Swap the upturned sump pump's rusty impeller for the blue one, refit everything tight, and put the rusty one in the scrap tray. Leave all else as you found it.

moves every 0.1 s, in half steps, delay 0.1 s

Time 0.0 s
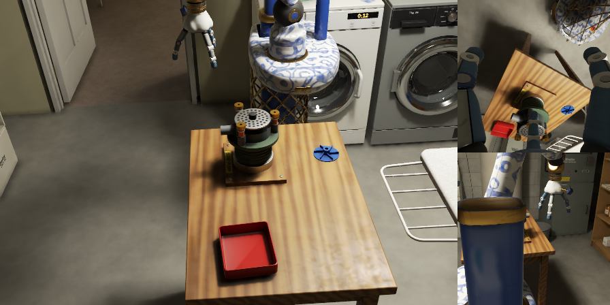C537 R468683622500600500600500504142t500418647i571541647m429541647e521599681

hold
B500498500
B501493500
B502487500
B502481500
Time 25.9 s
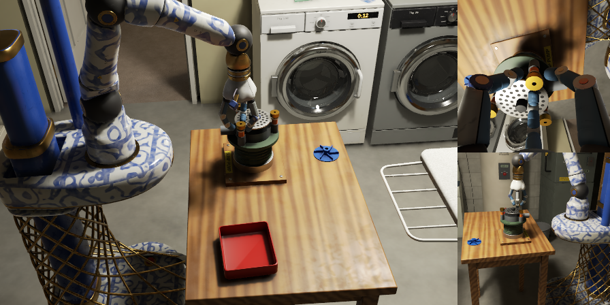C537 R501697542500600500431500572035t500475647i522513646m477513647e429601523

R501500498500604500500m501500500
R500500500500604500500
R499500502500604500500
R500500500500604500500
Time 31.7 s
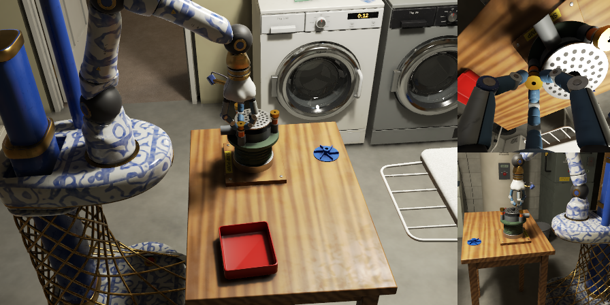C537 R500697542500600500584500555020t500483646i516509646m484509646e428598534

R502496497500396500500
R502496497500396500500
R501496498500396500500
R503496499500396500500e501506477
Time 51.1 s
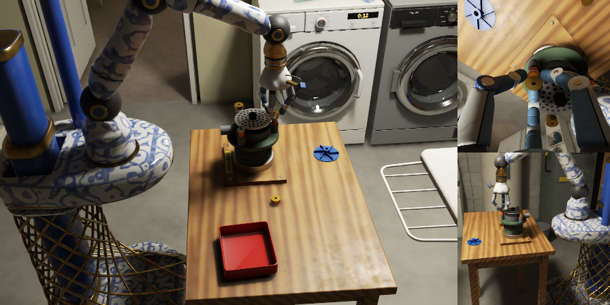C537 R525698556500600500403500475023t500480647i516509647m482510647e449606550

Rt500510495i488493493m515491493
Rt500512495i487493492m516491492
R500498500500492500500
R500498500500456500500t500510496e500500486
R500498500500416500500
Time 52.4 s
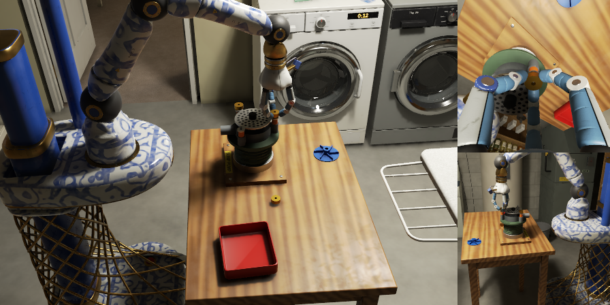C537 R525698556500600500534500406020t500482646i515508646m484509647e450607542

R499496497500394500500
R499496497500394500500
R499496497500394500500t500515493i481493489m518488489
R499498497500394500500
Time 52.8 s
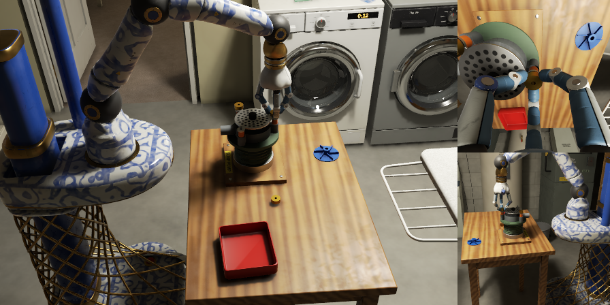C537 R525698556500600500592500461020t500481646i516508646m485509647e451607538

R499496497498392499500e505506473
R499496497498392499500
R500496496500394500500
R502496497500394500500
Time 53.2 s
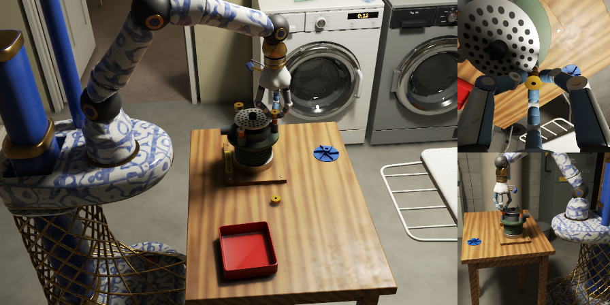C537 R525698556500600500591500541020t500482646i515508646m484509647e451609533

R502496497500394500500
R502496497500394500500
R502496497500392500500e508514469
R502496497498392499500
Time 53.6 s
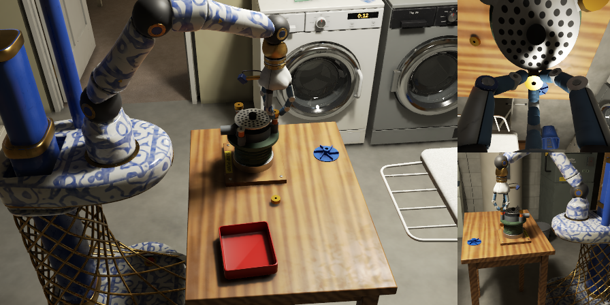C537 R525698556500600500533500594020t500482646i515509646m484509647e453611528

R501496498498394499500
R503496499500394500500e510520469
R503496499500394500500
R501496498498394499500
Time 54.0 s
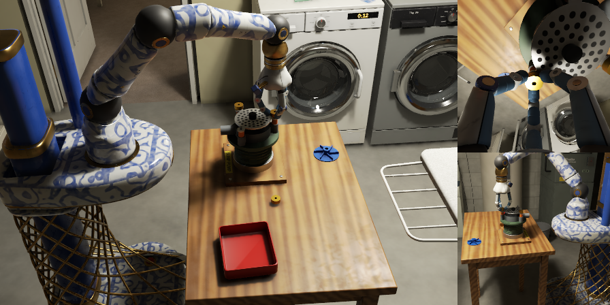C537 R525698556500600500454500589020t500483646i515509646m484510647e454614521

R501496498498392499500
R501494498500392500500e513526468
R500494500500394500500
R500494500498394499500
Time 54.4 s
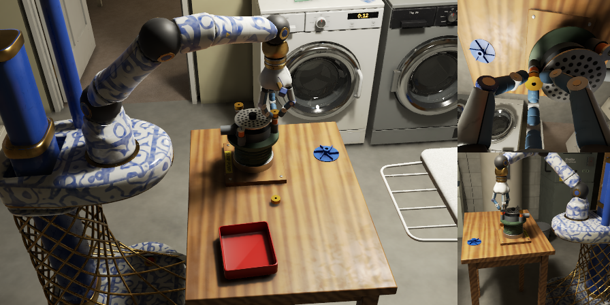C537 R525698556500600500404500527020t500483646i514510646m483509647e457619515

R500494500498392499500
R500494500500400500500e513530475
R499494497500440500500
R498494499498480499500t500513494m521489488
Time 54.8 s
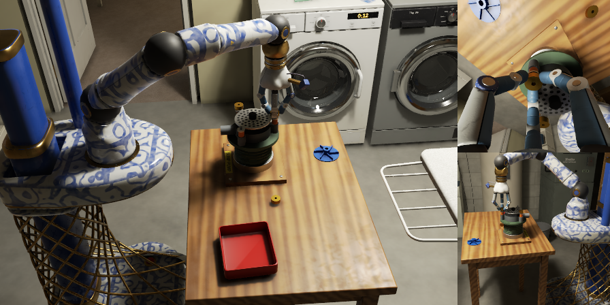C537 R525698556500600500411500454020t500483646i514510646m482509647e460625509

hold
R498496499500500500500
hold
Rt499514493i484491490m522490488
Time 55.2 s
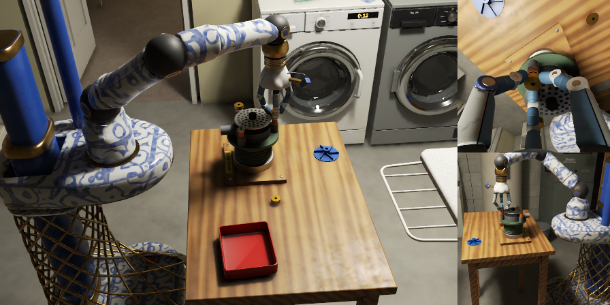C537 R525698556500600500413500450020t500482646i513509646m482508647e460626508

R498500499
hold
hold
R500498500
